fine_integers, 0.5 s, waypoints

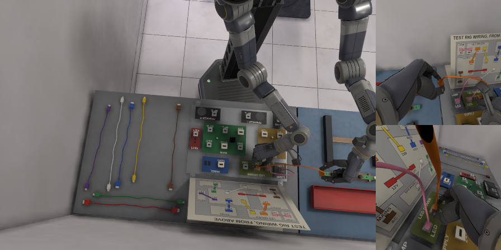R 602 -112 45, 44 -13 -89, -17 -98 5, 7, tips 16 31 124, 16 60 125, 6 45 63, -10 43 56, -22 42 51. L 671 83 218, -2 -59 -81, -100 3 0, 9, tips 15 -29 124, 15 -61 126, 7 -45 63, -10 -43 56, -22 -42 51. Base. Camera 662 -440 1206, -24 4 -97, 12 99 1
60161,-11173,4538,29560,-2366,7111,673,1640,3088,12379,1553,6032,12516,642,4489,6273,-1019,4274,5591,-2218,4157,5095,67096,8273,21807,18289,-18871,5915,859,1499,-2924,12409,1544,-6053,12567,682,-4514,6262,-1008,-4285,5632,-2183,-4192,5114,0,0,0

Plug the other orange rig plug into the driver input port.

60224,-11206,5453,29573,-2361,7018,1481,1638,2487,12390,1540,6666,12547,642,4489,6373,-1046,4259,5614,-2187,4155,5091,67204,8281,21761,18288,-18865,5910,0,1624,-3864,12174,1678,-5076,12279,677,-4515,6252,-1018,-4285,5662,-2163,-4197,5139,-1,5,4
